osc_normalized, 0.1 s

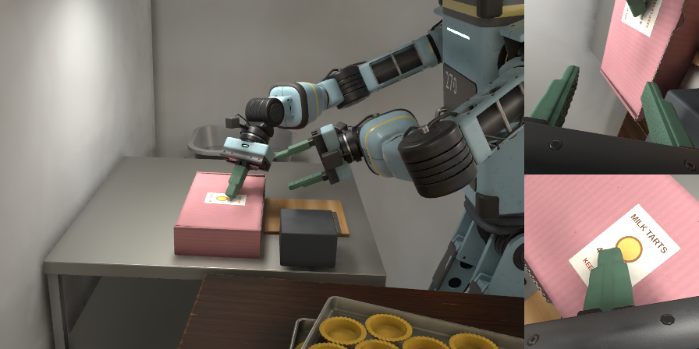R 586 98 78, 32 59 -75, 88 -47 0, 0. L 464 159 157, 91 1 -41, -41 0 -91, 60. Base. Camera 494 1331 580, 2 -94 -35, -100 -3 3

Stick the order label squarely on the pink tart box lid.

[0.000, 0.000, 0.006, 0.000, 0.000, 0.000, 1.00, 0.000, 0.000, 0.000, 0.000, 0.000, 0.000, -0.10, 0.000, 0.000, 0.000]
